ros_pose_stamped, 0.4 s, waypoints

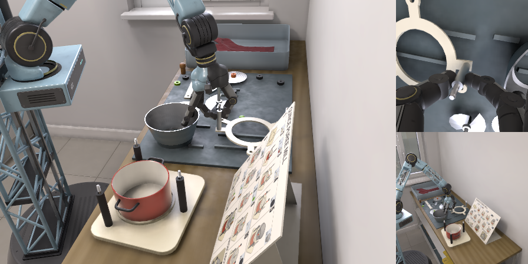R 638 -187 108, 15 -3 -99, -96 23 -16, 9, tips 0 -20 176, 30 108 170, 0 13 176, -30 95 176. Base. Camera 494 -1171 711, 6 83 -56, 99 -12 -7
pose: {position: {x: 0.6382, y: -0.1870, z: 0.1081}, orientation: {x: -0.616, y: 0.784, z: -0.060, w: 0.050}}
gripper: {position: 0.0091}
thumb: {thumb_x: 0.0000, thumb_y: -0.0196, thumb_z: 0.1759}
index: {index_x: 0.0303, index_y: 0.1083, index_z: 0.1701}
middle: {middle_x: 0.0000, middle_y: 0.0128, middle_z: 0.1758}
ring: {ring_x: -0.0303, ring_y: 0.0954, ring_z: 0.1761}
base: {forward: 0.0000, left: 0.0000, turn_left: 0.000}

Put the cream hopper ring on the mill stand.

pose: {position: {x: 0.6222, y: -0.2052, z: 0.1692}, orientation: {x: -0.616, y: 0.783, z: -0.072, w: 0.057}}
gripper: {position: 0.0000}
thumb: {thumb_x: 0.0000, thumb_y: 0.0139, thumb_z: 0.1571}
index: {index_x: 0.0303, index_y: 0.1085, index_z: 0.1702}
middle: {middle_x: 0.0000, middle_y: -0.0309, middle_z: 0.1481}
ring: {ring_x: -0.0303, ring_y: 0.0942, ring_z: 0.1767}
base: {forward: 0.0003, left: 0.0000, turn_left: 0.000}
